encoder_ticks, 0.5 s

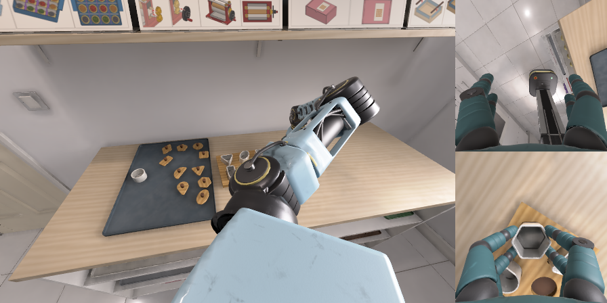R joints 58 127 -113 69 -61 45 -42, -39 -783 59, -11 -23 -97, -90 43 0, 38, tips 19 -27 130, 19 27 131, -19 27 131, -19 -28 131. L joints 120 31 -106 70 -66 98 -53, 545 190 312, 0 0 -100, 0 -100 0, 112, tips 19 66 131, 19 -66 131, -19 -66 131, -19 66 131. Torso joints 731. Base. Head -70 42. Camera 80 -81 578, 25 -70 -67, -94 -34 0
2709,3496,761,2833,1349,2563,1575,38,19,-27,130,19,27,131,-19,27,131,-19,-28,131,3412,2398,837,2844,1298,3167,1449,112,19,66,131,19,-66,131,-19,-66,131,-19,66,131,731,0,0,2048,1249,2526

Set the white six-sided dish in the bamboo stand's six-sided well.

2744,3481,732,2819,1333,2552,1583,23,19,-17,128,19,10,126,-19,10,126,-19,-10,126,3412,2397,837,2844,1298,3168,1449,112,19,66,131,19,-66,131,-19,-66,131,-19,66,131,731,0,0,2048,1250,2526
